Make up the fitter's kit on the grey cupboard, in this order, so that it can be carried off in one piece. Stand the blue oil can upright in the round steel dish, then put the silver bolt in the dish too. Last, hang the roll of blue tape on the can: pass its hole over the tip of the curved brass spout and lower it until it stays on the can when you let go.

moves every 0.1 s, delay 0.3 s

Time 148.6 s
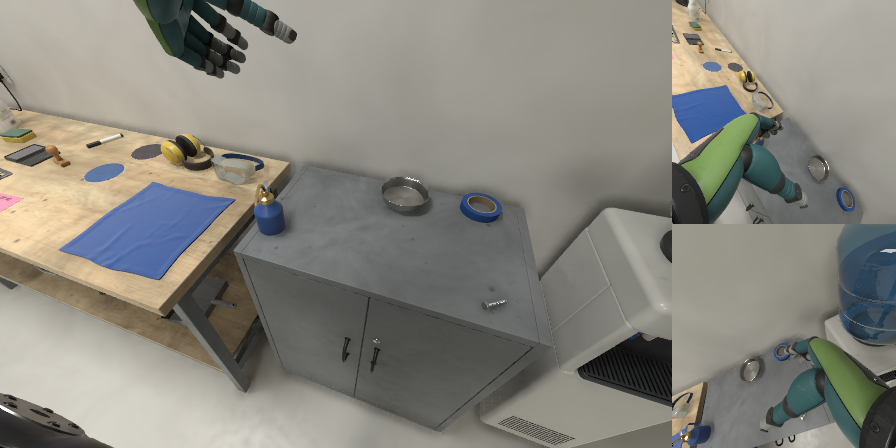C544 R610532330430554547568530567096t515488623i521606624m504606625r487607622l472604602e638566238 L478517348569556546567475430096t515512623i521394624m504394625r487393622l472396602e386498272

hold
L499500501
L494502504500498500500
L485506508500496500500
L475510513500494501500
L466515517499492502500
L459520520499490502500
L452527522498488502500
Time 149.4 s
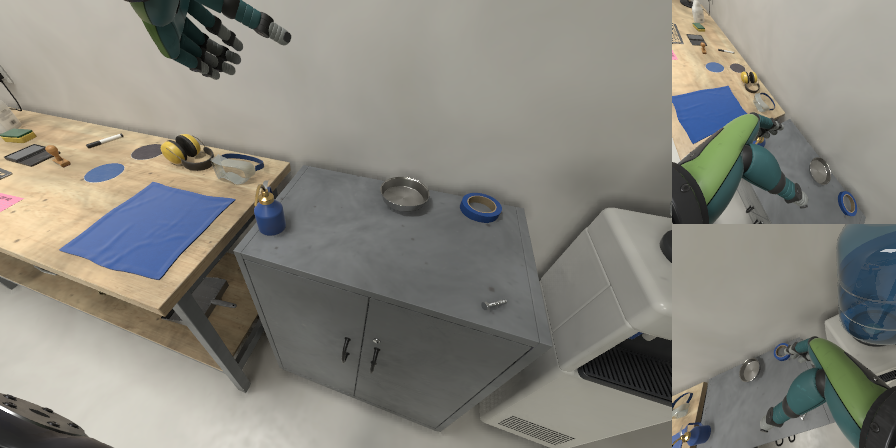C544 R610532330430554547568530567096t515488623i521606624m504606625r487607622l472604602e638566238 L473519350567556549570476433096t515512623i521394624m504394625r487393622l472396602e383501272

L448534522497487503500
L446543520496487504500e483533502
L446552518495486505500e483538503
L451558514494487506500
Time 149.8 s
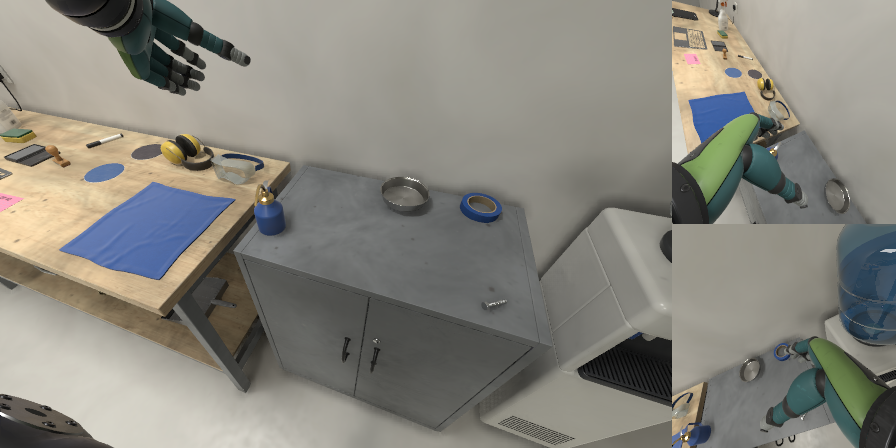C544 R610532330430554547568530567096t515488623i521606624m504606625r487607622l472604602e638566238 L454529359557559557580476445096t515512623i521394624m504394625r487393622l472396602e376512273

L458564511493488506500
L466569507492490507500e491547511
L476571503491492508500e495549514
L487572500491494508500e500550516
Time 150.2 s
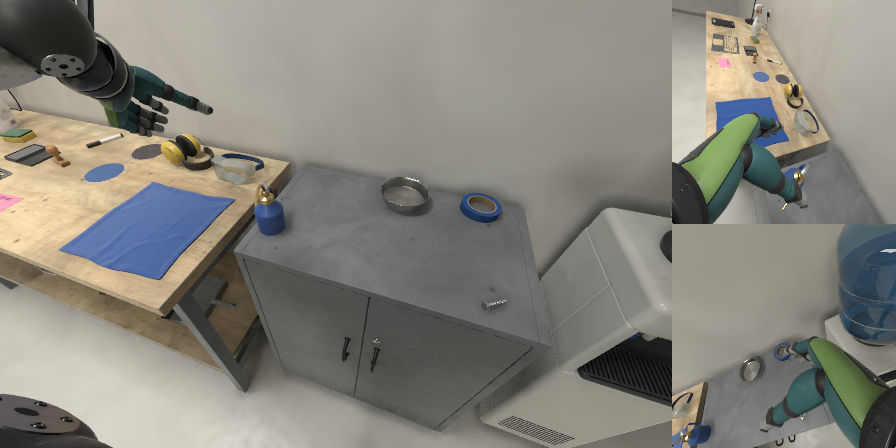C544 R610532330430554547568530567096t515488623i521606624m504606625r487607622l472604602e638566238 L431552366541568561590479463096t515512623i521394624m504394625r487393622l472396602e369531275

L497567498494496508500e504550517
L507558498500497508500e507549517
L516547500505497506500e511546518
L523538501508498504500e513541518
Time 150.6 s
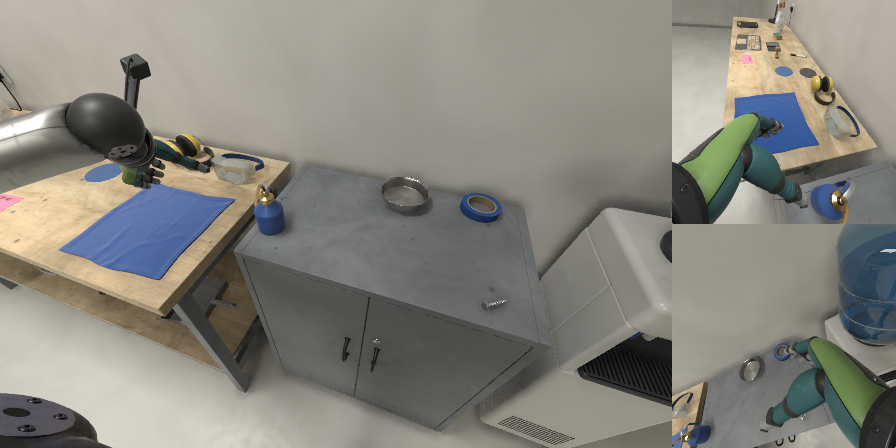C544 R610532330430554547568530567096t515488623i521606624m504606625r487607622l472604602e638566238 L422582367528578556595484475096t515512623i521394624m504394625r487393622l472396602e368552281

L528530499510500503500e514536516
L530523497510502502500e515531515
L531518496509503501500e515526513
L528512496509503500500e514521512
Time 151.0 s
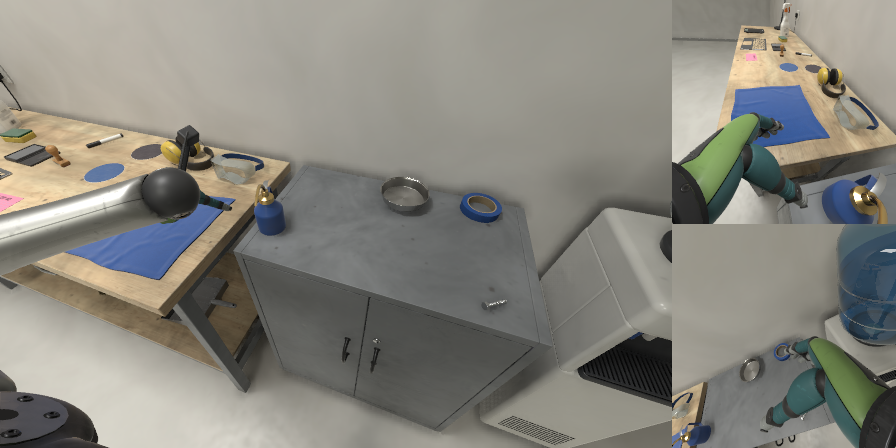C544 R610532330430554547568530567096t515488623i521606624m504606625r487607622l472604602e638566238 L429602367520576562597494477096t515512623i521394624m504394625r487393622l472396602e373569288

L524508496508503500500e512517510
L520506496506502499500e510513508
L514503497504502499500e507508505
L508502498e503504503
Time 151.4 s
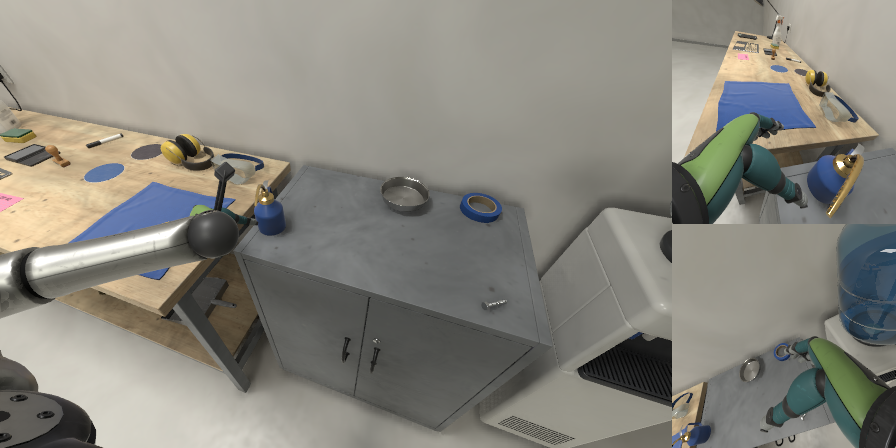C544 R610532330430554547568530567096t515488623i521606624m504606625r487607622l472604602e638566238 L441608366521566572596499472096t515512623i521394624m504394625r487393622l472396602e379579293

hold
hold
L500501502m500501500r500501500
L502505509t500499500i500501500r500504500l500503502
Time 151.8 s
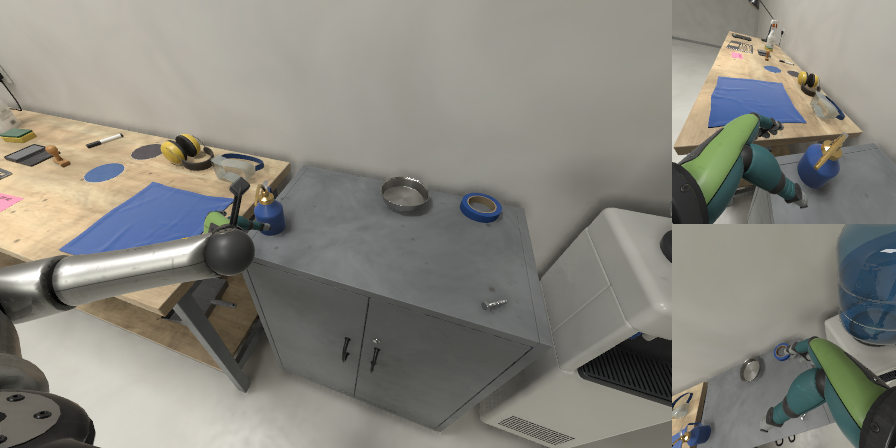C544 R610532330430554547568530567096t515488623i521606624m504606625r487607622l472604602e638566238 L447609365523563574595500470096t515512623i521394624m504394625r487393622l472396602e381581295

L506510518t500489503i500506502m500503501
L509515528t500499500i500501500m500502500r500502500l500501501
L511518534501500500500t500499501i500501501m500503500l500501500
L512517535t500503499
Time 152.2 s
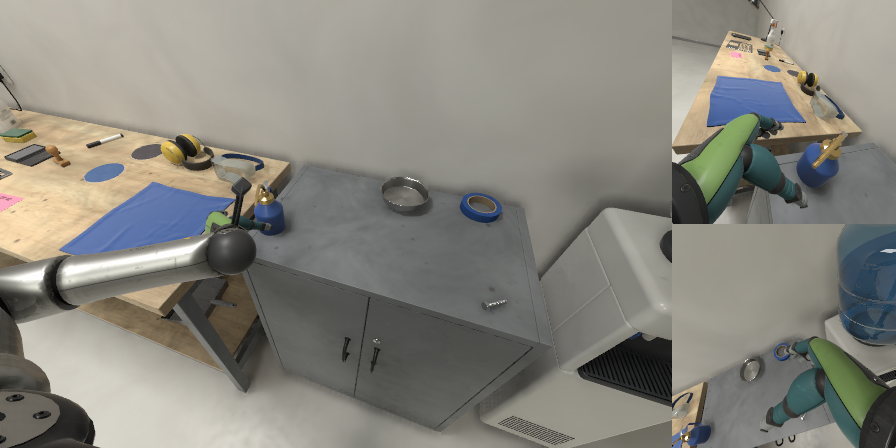C544 R610532330430554547568530567096t515488623i521606624m504606625r487607622l472604602e638566238 L447611368523563574595500470096t515511623i521395625m504395625r488396622l472397603e383584296

L511515533e519512513
L510512528l500497499e517508512
L508509522
L504505513
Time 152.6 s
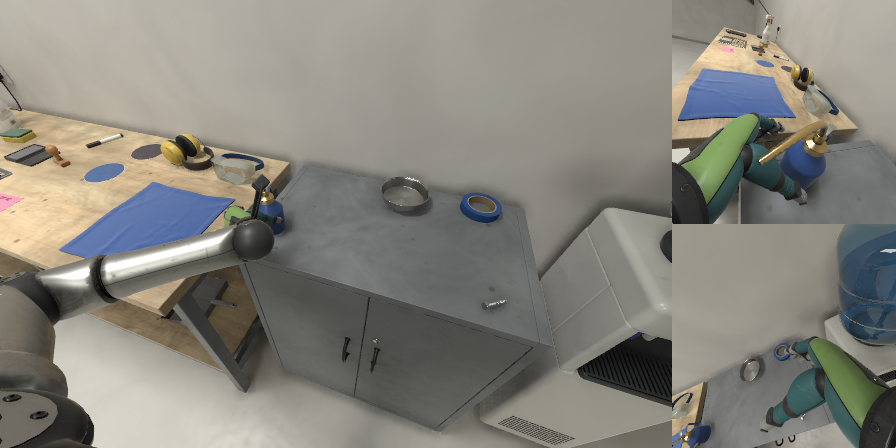C544 R610532330430554547568530567096t515488623i521606624m504606625r487607622l472604602e638566238 L452618383523562575595500470096t515509624i521398625m504398625r488397622l473402605e391591302

hold
hold
hold
Lt500495501i500504500m500502500r500503500l500499500
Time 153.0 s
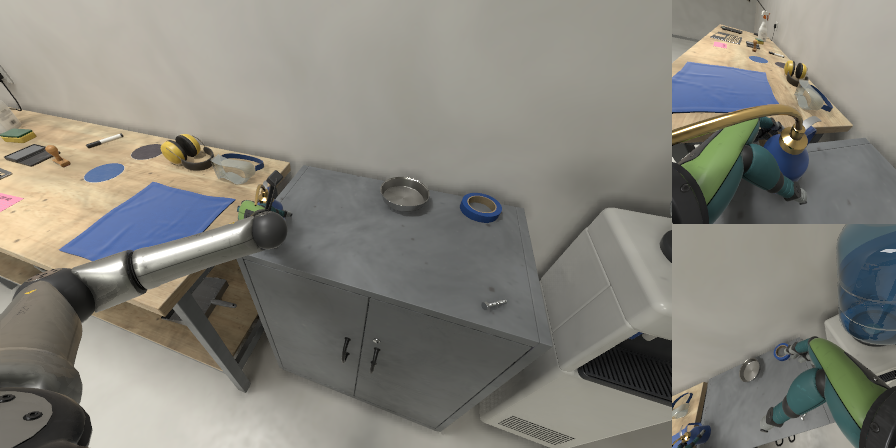C544 R610532330430554547568530567096t515488623i521606624m504606625r487607622l472604602e638566238 L454622391523562575595500470096t515509624i521398625m504398625r488397622l472399604e396593304

Lt500493501i500506500m500505500r500505500l500501501
Li500505500r500505500l500502501
Lt500496500i500505500m500505500r500505500l500504502
Lt500497500i500505500m500505500r500505500l500502501
Lt500497500i500505500m500505500r500505500
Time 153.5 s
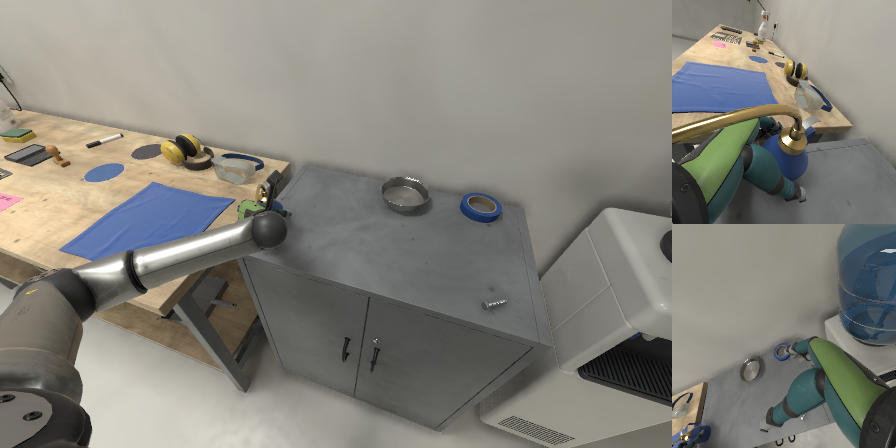C544 R610532330430554547568530567096t515488623i521606624m504606625r487607622l472604602e638566238 L454622391523562575595500470086t515503625i521403625m504401625r488401622l472399604e395593304

Lt500497500i500505500m500505500r500505500l500501501
Lt500497500i500499500m500505500r500505500
Lt500497500i500498500m500505500r500505500l500503501
Lt500501500i500501500m500500499r500505500l500505502
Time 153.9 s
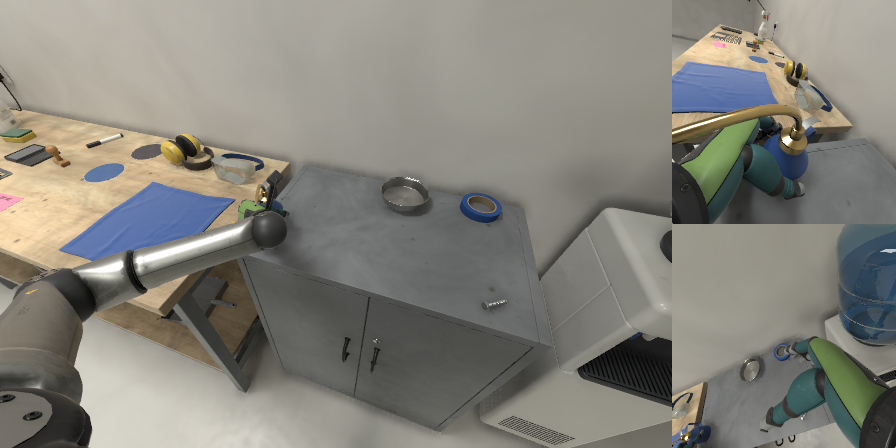C544 R610532330430554547568530567096t515488623i521606624m504606625r487607622l472604602e638566238 L454622391523562575595500470077t515499625i521408625m504407625r488407622l472401605e395593304

Lt500487500i500510500m500503499l500508502
Lt501472499i500517500m500507500r500503500
Lt502461495i500520499m500511499r500505500
Lt502463495
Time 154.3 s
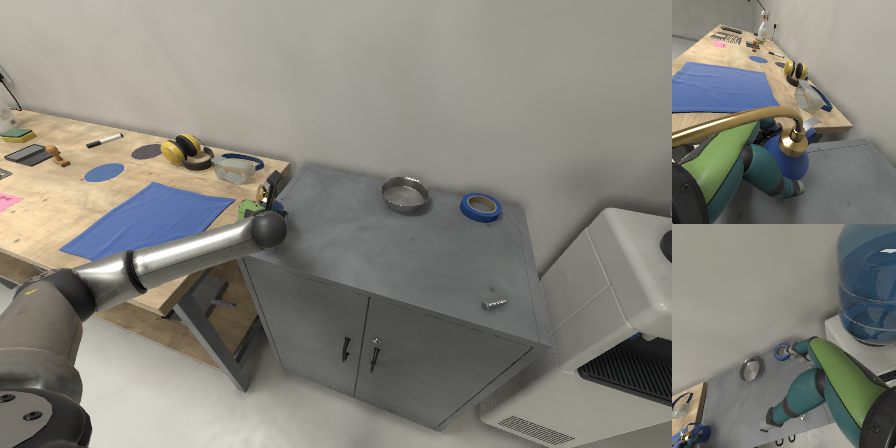C544 R610532330430554547568530567096t515488623i521606624m504606625r487607622l472604602e638566238 L454622391523562575595500470074t515498625i521409625m504409625r488412622l473409608e395593304

Lt502462494i499521499m500512499r500506500l499499499
Lt502463494l499499499
Ll499498499
L500498500i499521498l499497498
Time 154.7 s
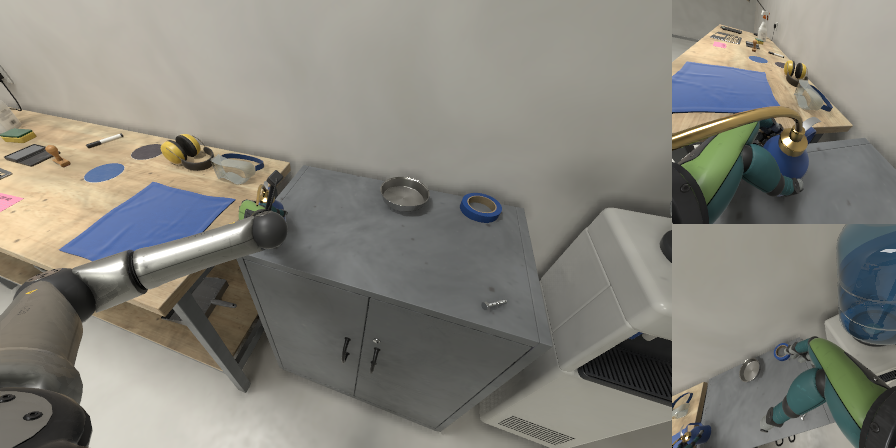C544 R610532330430554547568530567096t515488623i521606624m504606625r487607622l472604602e638566238 L454622390523562575595500470069t516495625i521411625m504410625r487413622l473417611e395593304

L500489500
L501478501
L505467505500503500500
L511461510500506500500e502487510
L522469519500511500500e508489513
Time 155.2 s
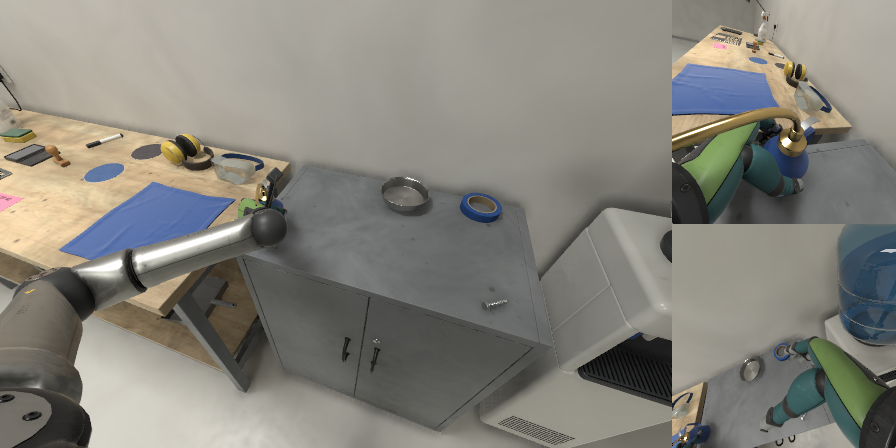C544 R610532330430554547568530567096t515488623i521606624m504606625r487607622l472604602e638566238 L454618391523562575595500470069t516495625i521412625m504411625r487413622l473418611e395592305

L532483528500515500500e514495514
L538493534500518500500t501463494l499496498e518499514
L538498534500519500500e519500514
L539500532500519499500e520500513
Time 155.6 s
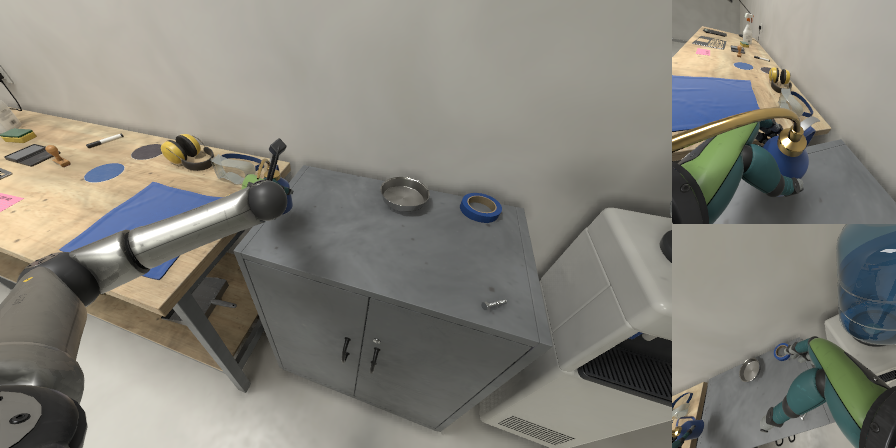C544 R610532330430554547568530567096t515488623i521606624m504606625r487607622l472604602e638566238 L464606399534563570590500456069t516495625i521412625m503411625r487413622l473418611e399588310

L540500530501519499500e521499514
L542500526501519500500
L542500521500519500500
L545499517500519500500
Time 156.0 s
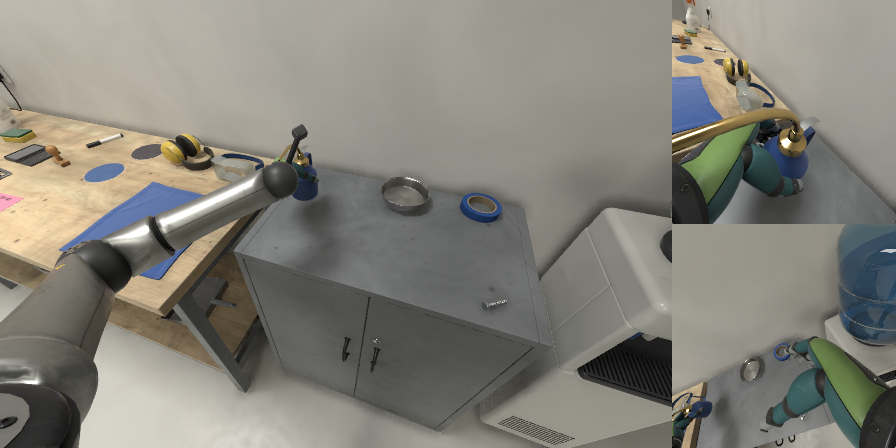C544 R610532330430554547568530567096t515488623i521606624m504606625r487607622l472604602e638566238 L481606413553562558574500432069t515495625i521412625m503411625r487413622l473418611e408588317

L546499513501519500500
L548499509501519500500e526492513
L549500506500519500500e528490514
L551499503500519500500e531490513
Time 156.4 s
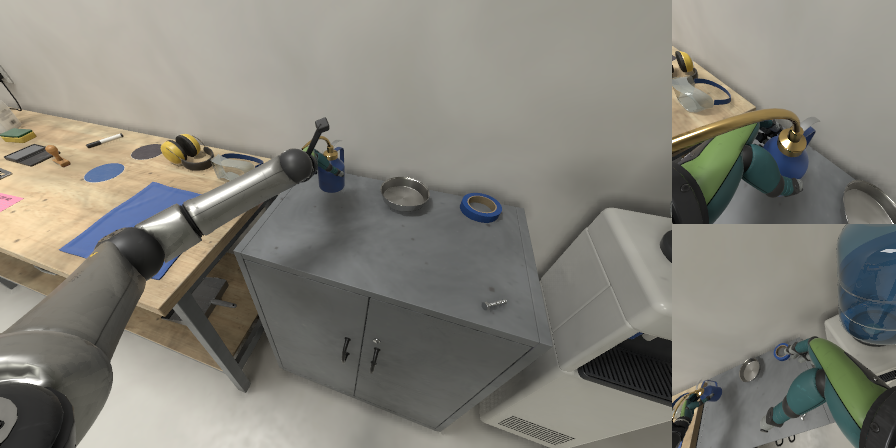C544 R610532330430554547568530567096t515488623i521606624m504606625r487607622l472604602e638566238 L501606421567562541552500415069t515495625i521412625m503411625r487413622l473418611e419587323

L552499500500519500500e533490512
L553499497500519500500t500462494r502506500l499497498e536489511
L553499495500518500500e539489509
L553499493500518500500e543489507
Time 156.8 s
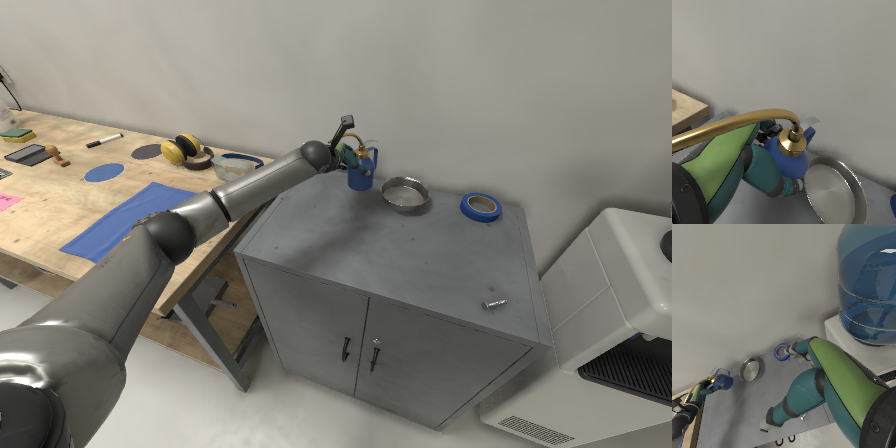C544 R610532330430554547568530567096t515488623i521606624m504606625r487607622l472604602e638566238 L523606422576562520525500403069t515495625i521412625m503411625r487413622l473417611e433583328

L553498492500518499500
L543498494500515500500
L533499495500511500500
L517498497501506500500t503462494m501512499r501505500l499497498
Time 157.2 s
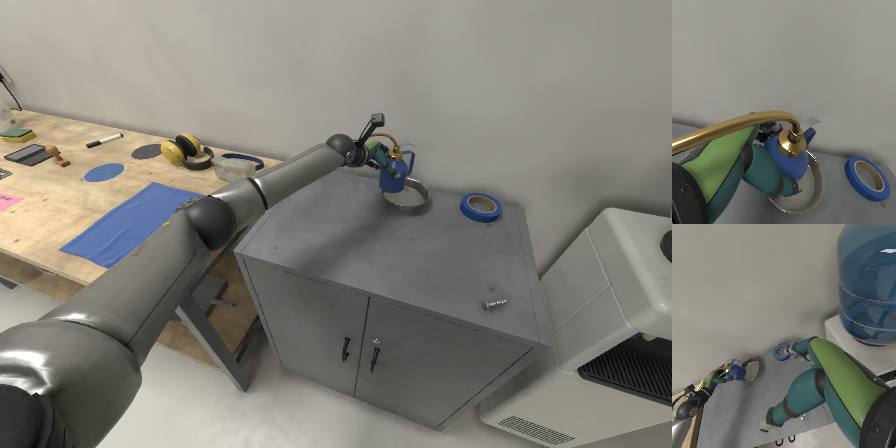C544 R610532330430554547568530567096t515488623i521606624m504606625r487607622l472604602e638566238 L546606419578562498498500400069t513495625i521412625m504410625r488413622l473418611e451578332

hold
hold
hold
L501507500500501500500
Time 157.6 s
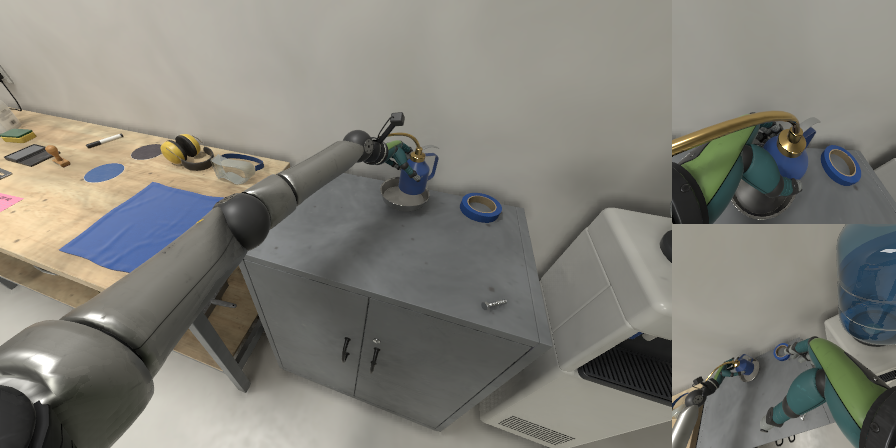C544 R610532330430554547568530567096t515488623i521606624m504606625r487607622l472604602e638566238 L555605417578562490487500401069t514495625i521412625m504410625r488412622l473418611e462577331

L502515500500503500500
L502521500
L502522500500501500500t504462495l499496498
L501520500
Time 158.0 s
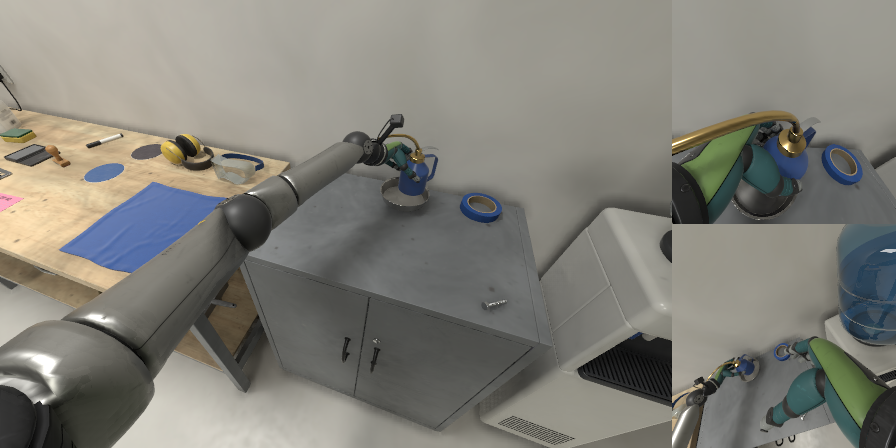C544 R610532330430554547568530567096t515488623i521606624m504606625r487607622l472604602e638566238 L555609417578562489486500401069t514495625i521412625m504410625r488412622l473418611e464578330

L500516500
L500508500
L499502501500500500500
L500500500
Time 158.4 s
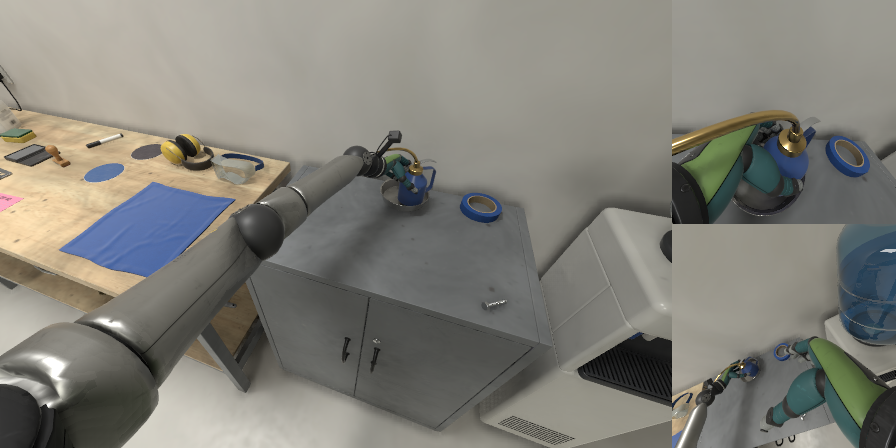C544 R610532330430554547568530567096t515488623i521606624m504606625r487607622l472604602e638566238 L556618417577562488485500401069t515495625i521412625m504411625r488413622l473418611e468581328

hold
hold
L500500500t502471497i499515499m500509499r500504500l500501500
Lt500490500i500505500m500503500r500501500l500499500
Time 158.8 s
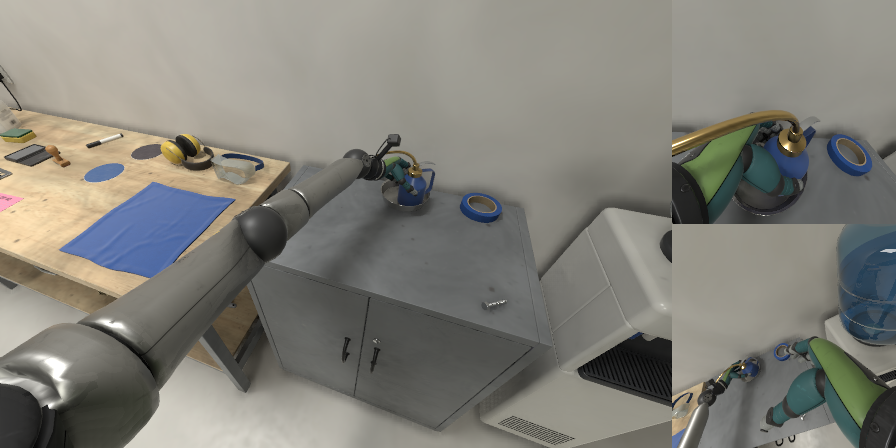C544 R610532330430554547568530567096t515488623i521606624m504606625r487607622l472604602e638566238 L556618418577562488485500401069t515496625i521412625m504411625r488413622l473418611e469581328

Lt500501500i500499500m500499500r500499500
Lt500501500i500499500m500499500r500498500l499496499
Lt500501500i500498500m500498500r500498500l500497499
Lt500501500i500498500m500498500r500497500l500497499
Lt500505500i500493500m500494500r500493500l499491498
Lt500511499i500492501m500489500r500488500l499484495
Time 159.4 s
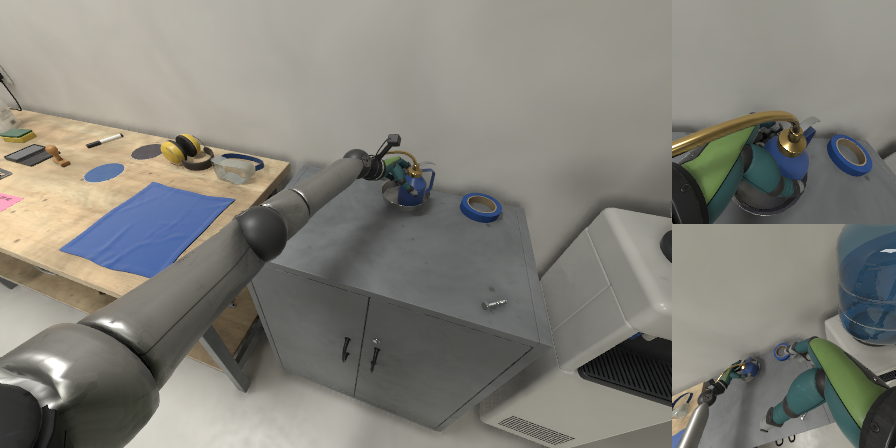C544 R610532330430554547568530567096t515488623i521606624m504606625r487607622l472604602e638566238 L556618418577562488485500401073t515498625i521410625m504409625r488411622l473418611e469581328

Lt500509499m500491500r500489500l499487496
Li500495500l500492497
Lt500501500l499493497
hold
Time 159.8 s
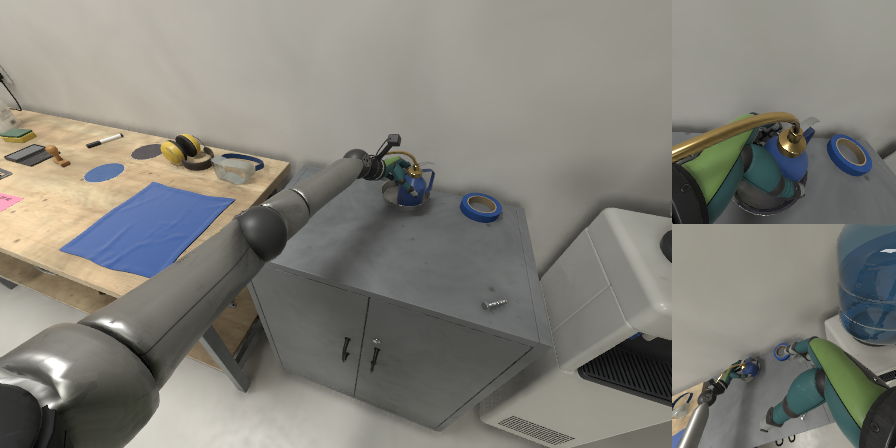C544 R610532330430554547568530567096t515488623i521606624m504606625r487607622l472604602e638566238 L556618418577562488485500401090t515506624i521401626m504400625r487401622l473408608e469581328

L498500500
L491496502l500498499
L481491503
L474488504
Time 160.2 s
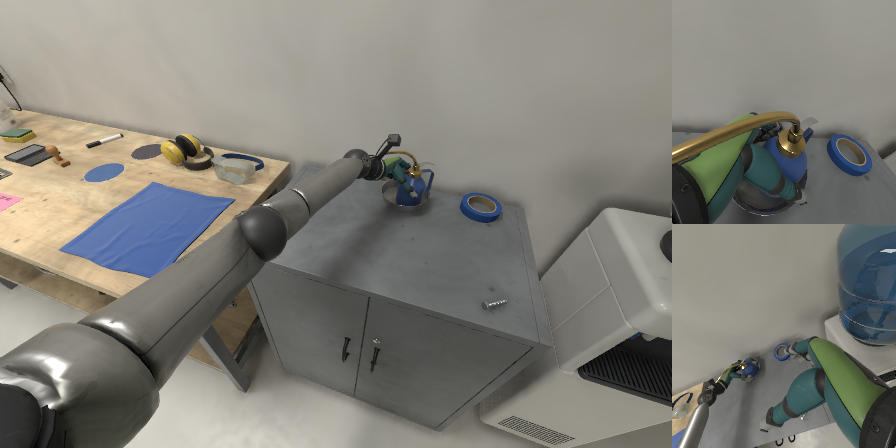C544 R610532330430554547568530567096t515488623i521606624m504606625r487607622l472604602e638566238 L556618418577562488485500401096t515509624i521398625m504398625r487397622l472400605e468581328

L469488505e469498505
L465487506
L463486507
L468489505
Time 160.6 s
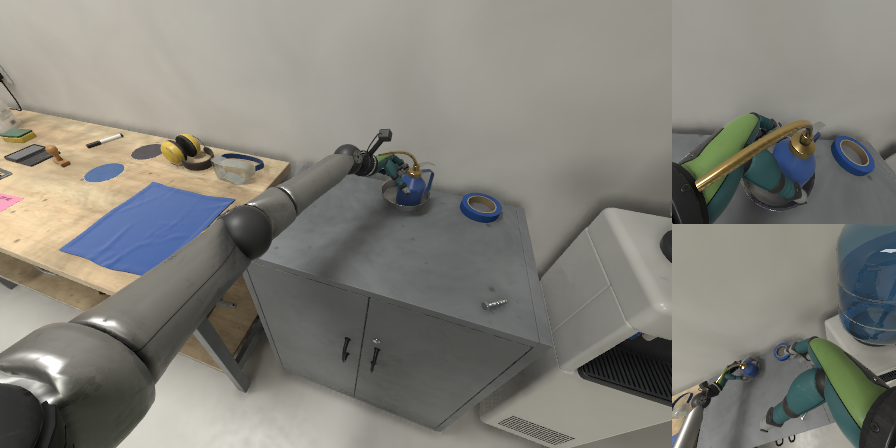C544 R610532330430554547568530567096t515488623i521606624m504606625r487607622l472604602e638566238 L547614419577562488485500401096t515509624i521398625m504398625r487397622l472398604e457582330

L477492504
L487496502
hold
hold
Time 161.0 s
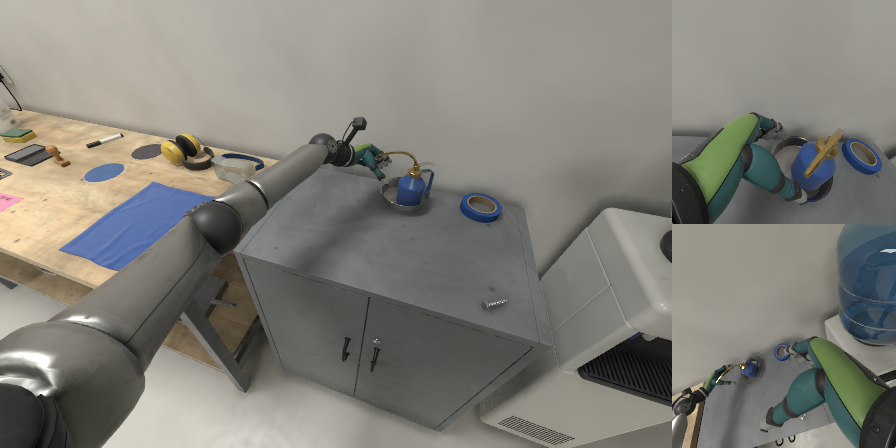C544 R610532330430554547568530567096t515488623i521606624m504606625r487607622l472604602e638566238 L533609421577562488485500401096t515509624i521398625m504398625r487397622l472398604e446581331

hold
Lm500501500
Lt500501500i498499500m500515499r500507500l500501501
Lt500502500i496498499m501543485r500534495l502520506
Lt500503499i495497498m502554461r502559469l506550496
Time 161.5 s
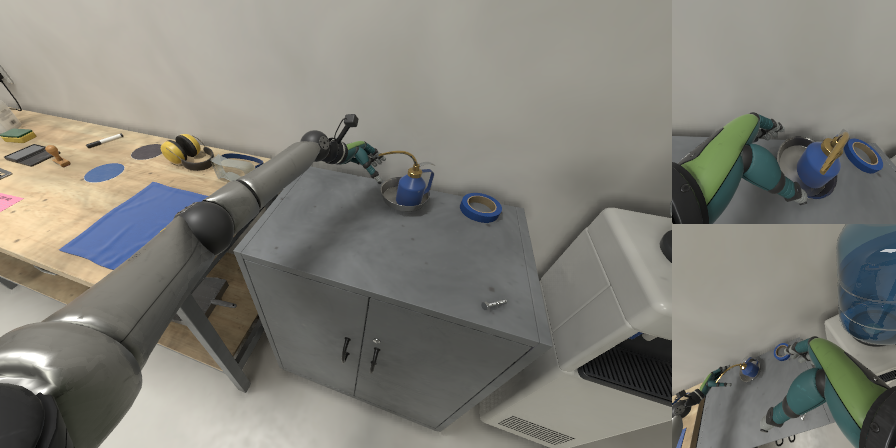C544 R610532330430554547568530567096t515488623i521606624m504606625r487607622l472604602e638566238 L530608422577562488485500401096t515509624i521398625m504398625r487397622l472398604e445581331

Li496496498m502538454r502550450l507559469
Lm502515467r502524453l504537453
Lr501504475l501511465
Lm500501495l500500484
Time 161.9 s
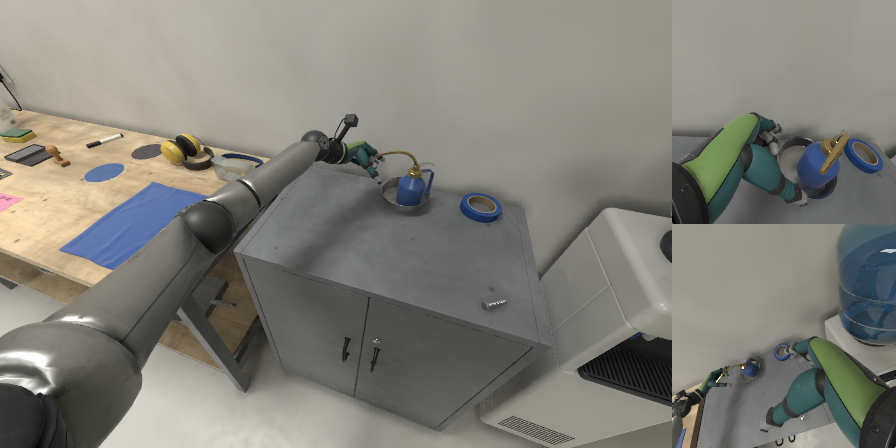C544 R610532330430554547568530567096t515488623i521606624m504606625r487607622l472604602e638566238 L530608422577562488485500401070t515511623i516398625m505454589r489456592l477450598e445581331

Lm500500498l501500495
L500500499t500493501i500502500r500500499l501500496
L498501489500499501500t500488501i500508500
L495504477500498502500t500486500i500510500
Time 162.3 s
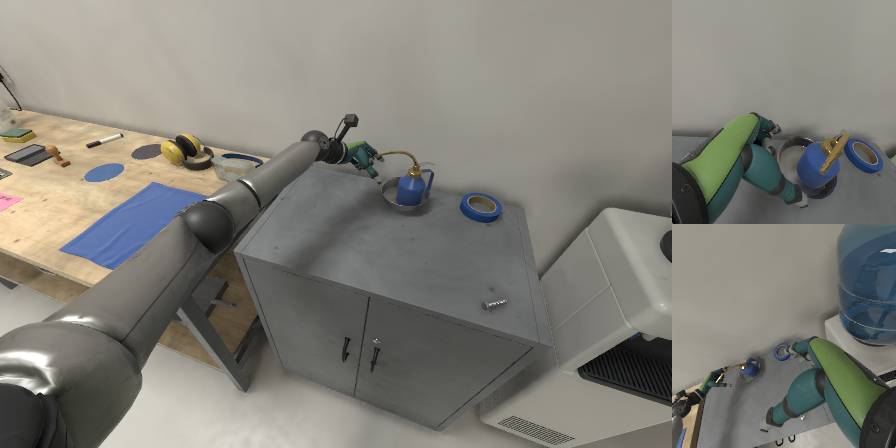C544 R610532330430554547568530567096t515488623i521606624m504606625r487607622l472604602e638566238 L530608422577562488485500401070t515512623i515398625m506457574r490460567l478462562e445581331

L492506462500496503500t500488495i500508498
L492508451499495503500t500488489i500509491e451502489
L493508446499495503500t500488484i500512483
L494509445499496504500t501490487i501511484
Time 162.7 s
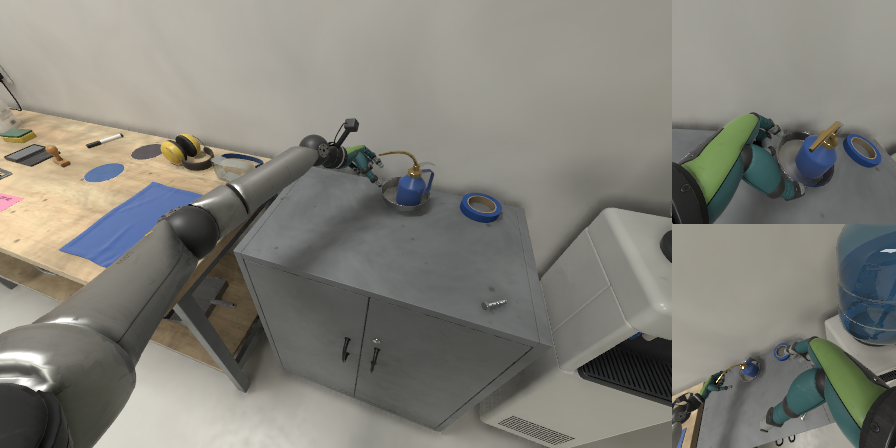C544 R610532330430554547568530567096t515488623i521606624m504606625r487607622l472604602e638566238 L529610412576565491488500401048t515496623i515409625m506456574r490460566l479461559e433583328

L497509445499495505500t501489493i501509491
L501509445499495505500t501490498i501510498
L507509446499495505500i501505500
L512509447499494505500t501494499i501505500
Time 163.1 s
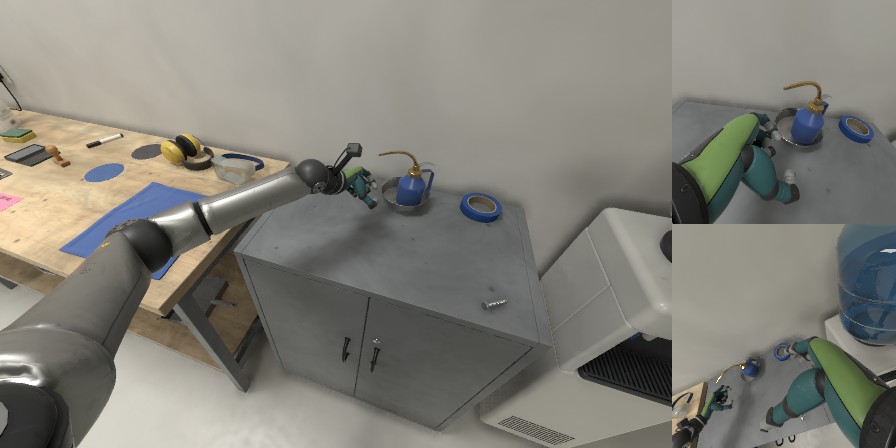C544 R610532330430554547568530567096t515488623i521606624m504606625r487607622l472604602e638566238 L527613389572569496496499400026t516482607i516424608m506456574r490460566l479461559e417586322

L518509448500494505500t500501499i500502499e513516497
L522509451500494505500t500497498i501509497m500500498r500499498l500499499e522516500
L527509454499494505500t500501500i500502500m499500500r500499500l500499500e533518501
L532509457499494505500t500498500m500500501l500500501e542519501
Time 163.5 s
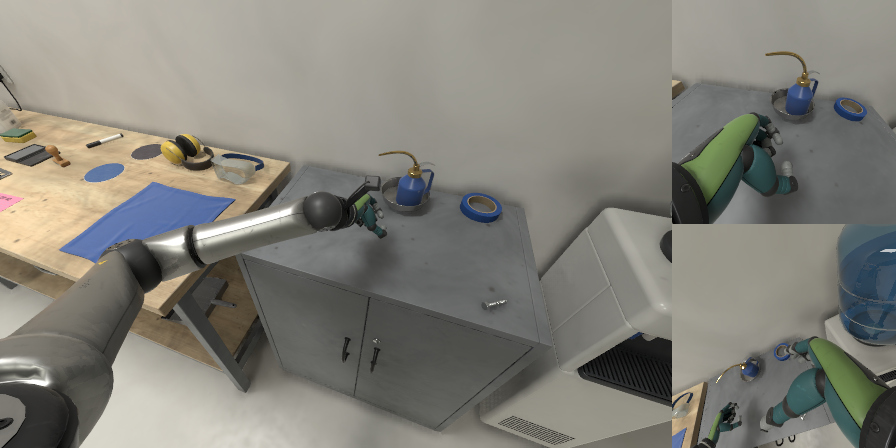C544 R610532330430554547568530567096t515488623i521606624m504606625r487607622l472604602e638566238 L533618363567574503506499400015t517475606i517432607m506456574r490460566l479461559e418594319

L538509459500494505500t501493498i501506498m500500499r500500499l500500499e551518501
L541509462500495505500t500500501i500500501m500500501r500501500l500501500e556515499
L543508466500495505500t500501501e559511497
L546508469500495505500m500500501r500500501e563508493
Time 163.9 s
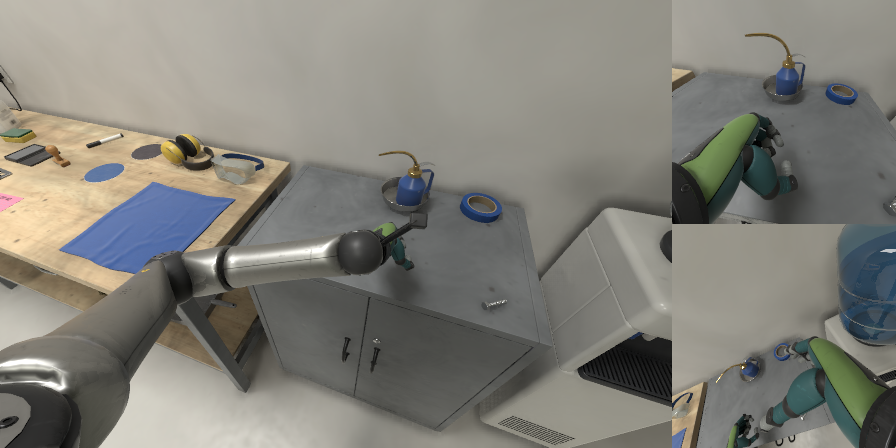C544 R610532330430554547568530567096t515488623i521606624m504606625r487607622l472604602e638566238 L545621347562578507514498401010t517472605i518435607m506457574r490459566l479461559e435602319

L547507472500495505500e562505490
L547507472500495504500e561502486
L539506477500496503500l501499500e550500486
L530504483500497503500e538499487
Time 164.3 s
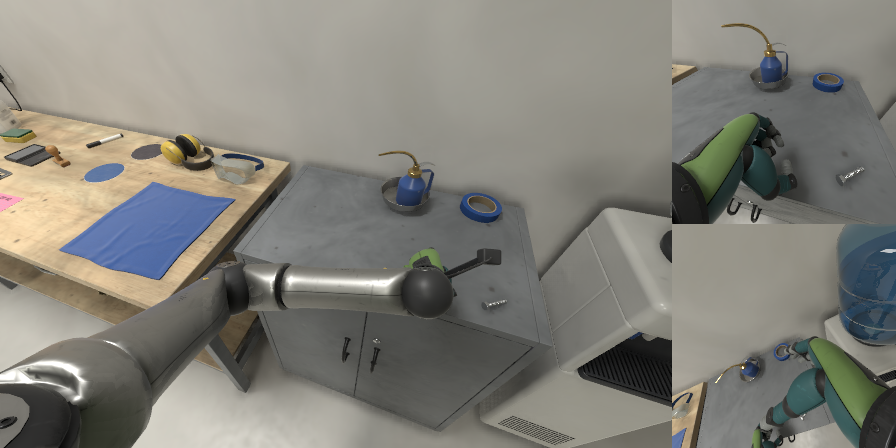C544 R610532330430554547568530567096t515488623i521606624m504606625r487607622l472604602e638566238 L564625334555583511521499402012t517472606i518435608m506457574r490460566l478462559e462605317

L517502491e521499492
Le506499498
L500500500
hold
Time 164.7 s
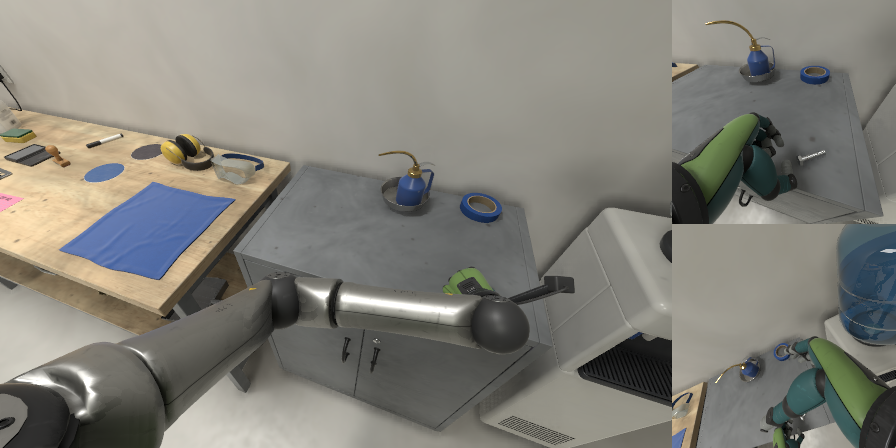C544 R610532330430554547568530567096t515488623i521606624m504606625r487607622l472604602e637566238 L577627326551585514526500403012t517472606i518434608m506457574r490460566l479461559e478605312

L501501500
L508505503500501500500e504494503
L517509506500502500500e509487506
L520511507500503500500e511484507
L518512506500503500500e511484506
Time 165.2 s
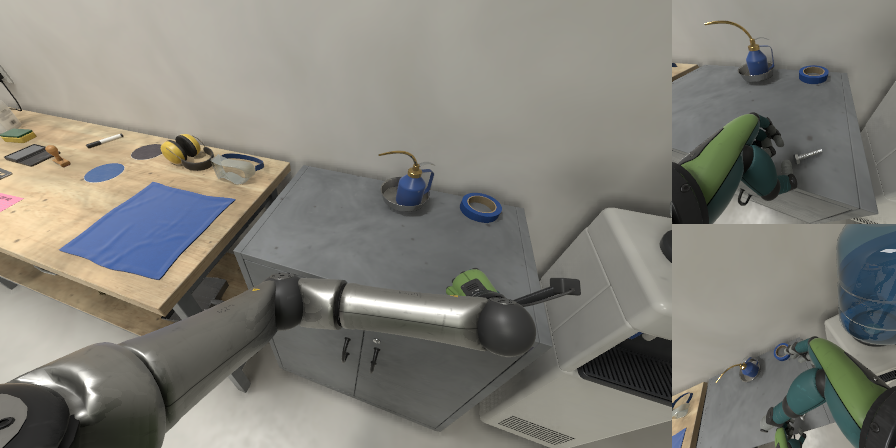C544 R610532330430554547568530567096t515488623i521606624m504606625r487607622l472604602e638566238 L578627326551585514526500403012t517472606i518434608m506457574r490460566l479461559e479604312

L512513504500502500500e508486506
L506513502e504489505
L502513501e501495503
L501512500
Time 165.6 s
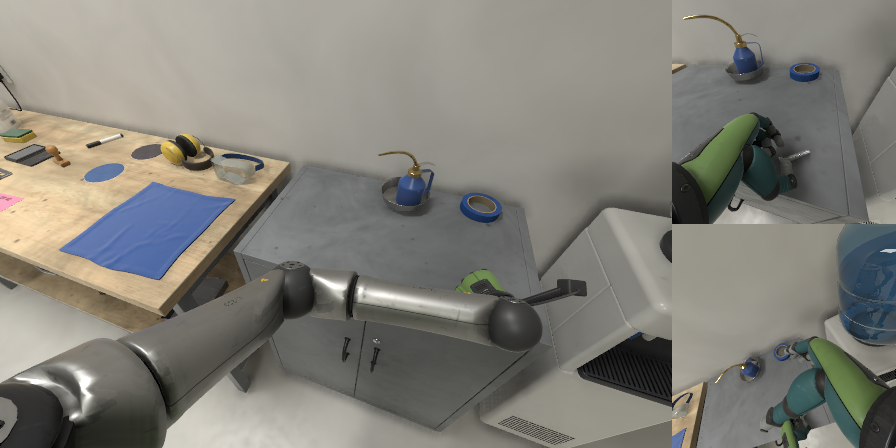C544 R610532330430554547568530567096t515488623i521606624m504606625r487607622l472604602e638566238 L586632329552585512522500402012t517472606i518434608m506457574r490460566l479461559e484597315

L500508500
hold
hold
Lt500498500i500503500
